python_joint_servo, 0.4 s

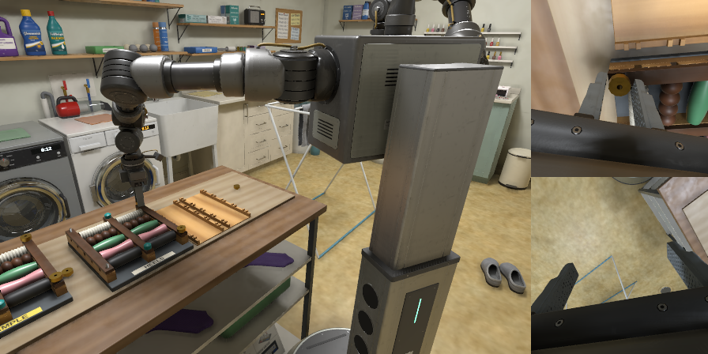R joints 136 33 -91 137 -76 43 -160, 339 -187 453, 0 0 -100, 0 100 0, 110. L joints 94 70 -128 79 -56 8 -160, 426 628 81, 0 0 -100, -99 -16 0, 31. Torso joints 834. Base. Camera -610 589 582, 85 -34 -40, -36 -93 1
right.servo_j([2.365, 0.570, -1.584, 2.387, -1.319, 0.752, -2.800])
right.gripper.move(0.110)
left.servo_j([1.636, 1.216, -2.236, 1.373, -0.980, 0.133, -2.793])
left.gripper.move(0.031)
torso.move(0.834)
base.move(0.000, 0.000, 0.000)

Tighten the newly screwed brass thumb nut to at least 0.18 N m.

right.servo_j([2.365, 0.570, -1.584, 2.388, -1.318, 0.752, -2.799])
left.servo_j([1.588, 1.220, -2.174, 1.359, -0.996, 0.122, -2.482])
